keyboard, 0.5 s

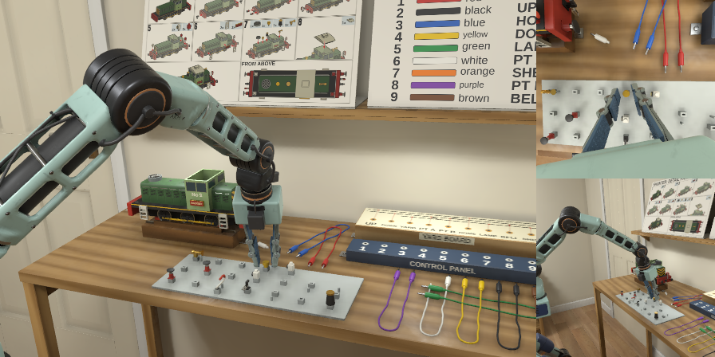R -35 535 1096, 4 94 33, 99 0 -12, 28. Base. Camera 1376, -2 31 95, 100 5 0

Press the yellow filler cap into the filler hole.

> x28
